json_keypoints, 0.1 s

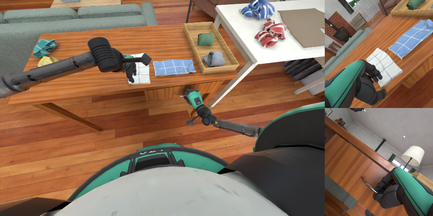R 454 -227 683, 71 19 -68, 65 18 74, 1, tips 16 38 124, 18 55 126, 5 52 125, -13 49 122, -27 50 110. L 474 54 882, 0 -1 -100, -99 17 0, 26, tips 15 -26 124, 21 -67 125, 4 -67 125, -13 -68 122, -27 -70 110. Base. Head -10 58. Camera 119 -12 1273, 41 -9 -91, -17 -98 2
{"right": {"points": [368.6, -249.4, 764.6, 447.3, -228.8, 675.7, 460.8, -225.0, 690.9], "thumb": [16.3, 37.8, 123.8], "index": [18.4, 54.7, 126.2], "middle": [4.8, 52.2, 124.7], "ring": [-12.6, 49.0, 121.5], "little": [-27.1, 50.0, 109.6]}, "left": {"points": [474.5, 54.4, 1002.2, 451.2, 57.6, 882.3, 496.6, 49.7, 882.1], "thumb": [15.3, -26.1, 124.2], "index": [20.7, -67.2, 125.4], "middle": [4.4, -67.2, 124.9], "ring": [-12.8, -67.5, 121.8], "little": [-27.4, -69.7, 109.6]}, "base": [0.0, 0.0, 0.000], "head": [-0.176, 1.013]}

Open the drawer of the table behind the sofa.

{"right": {"points": [364.6, -249.7, 766.1, 443.6, -229.0, 677.6, 456.6, -225.4, 692.3], "thumb": [18.7, 66.4, 110.1], "index": [19.4, 34.5, 117.2], "middle": [4.9, 45.1, 120.9], "ring": [-11.8, 44.4, 119.2], "little": [-27.0, 50.4, 109.6]}, "left": {"points": [473.9, 54.5, 1002.4, 450.7, 57.7, 882.5, 496.1, 49.8, 882.4], "thumb": [15.3, -25.6, 124.0], "middle": [4.3, -67.9, 124.9], "ring": [-12.7, -67.3, 121.8], "little": [-27.6, -69.3, 109.4]}, "base": [-0.1, 0.0, 0.000]}
